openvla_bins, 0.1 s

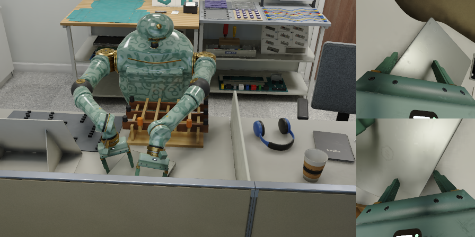R -233 195 1541, 19 86 48, -97 25 -6, 88. L -110 257 1444, -19 98 -4, -97 -19 -15, 88. Base. Camera 1007, 1 -85 -52

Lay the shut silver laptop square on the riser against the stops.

128 128 128 128 128 128 230 128 128 128 128 128 128 197 128 128 128
